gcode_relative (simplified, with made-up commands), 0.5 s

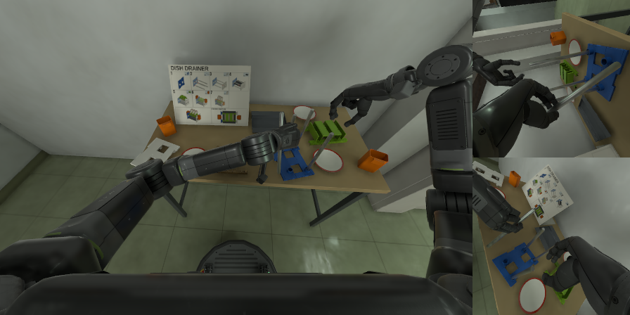R 481 -339 293, 0 0 -100, 82 58 0, 30, tips 15 24 124, 23 69 125, 7 69 125, -10 40 66, -21 39 60. L 488 -165 216, 86 -3 -52, 2 100 -2, 8, tips 16 -35 124, 24 -58 125, 6 -58 125, -10 -42 56, -22 -42 51. Base. Head 0 52. Camera 82 -3 629, 59 0 -81, 0 -100 0

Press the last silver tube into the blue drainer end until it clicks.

T1 G91 G1 X0.0 Y0.0 Z0.0 A0.0 B0.0 C0.0 S30.5
T2 G91 G1 X-23.9 Y-52.6 Z-8.3 A0.1 B-19.1 C-0.5 S0.0
